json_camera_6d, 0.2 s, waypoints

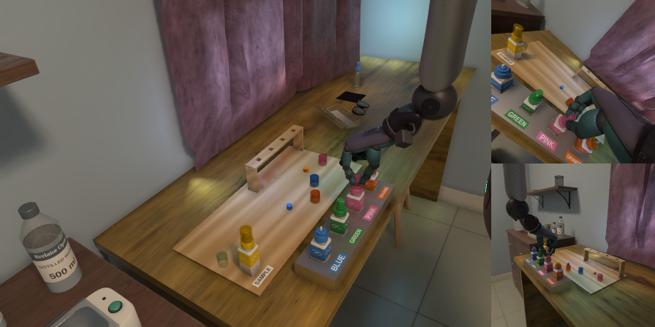R 256 33 852, 5 83 56, -87 -24 44, 5, tips 15 37 124, 24 56 125, 6 57 125, -10 43 56, -22 42 51. Base. Camera 635, -9 -84 -54
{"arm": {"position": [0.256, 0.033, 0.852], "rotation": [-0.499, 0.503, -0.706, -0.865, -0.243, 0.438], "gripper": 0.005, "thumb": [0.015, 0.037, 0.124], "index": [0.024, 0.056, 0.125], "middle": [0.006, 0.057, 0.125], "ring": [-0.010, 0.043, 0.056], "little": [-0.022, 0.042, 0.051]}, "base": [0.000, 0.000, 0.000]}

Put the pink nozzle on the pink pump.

{"arm": {"position": [0.257, 0.035, 0.855], "rotation": [-0.199, 0.555, -0.808, -0.978, -0.063, 0.197], "gripper": 0.000, "thumb": [0.016, 0.048, 0.121], "index": [0.022, 0.048, 0.122], "middle": [0.006, 0.050, 0.122], "ring": [-0.011, 0.043, 0.056], "little": [-0.021, 0.041, 0.052]}, "base": [0.000, 0.000, 0.000]}
